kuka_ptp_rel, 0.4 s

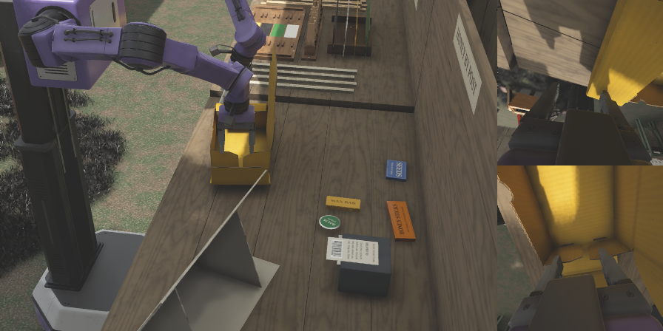R joints 104 22 50 92 -58 -66 -19, 506 -106 88, 0 -1 -100, 99 14 0, 71. L joints 116 24 34 97 -23 -70 65, 424 163 108, -37 -5 -93, 15 -99 0, 79. Torso joints 813. Base. Camera 749 -1527 1011, -12 82 -56, 99 15 0

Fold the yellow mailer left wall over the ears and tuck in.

R: PTP_REL {A1 0.05, A2 0.04, A3 0.00, A4 0.06, A5 0.02, A6 -0.02, A7 0.01}
R: GRIP(72.1)
L: PTP_REL {A1 -3.74, A2 -0.08, A3 1.49, A4 -1.94, A5 -1.16, A6 2.66, A7 -2.12}
L: GRIP(78.8)
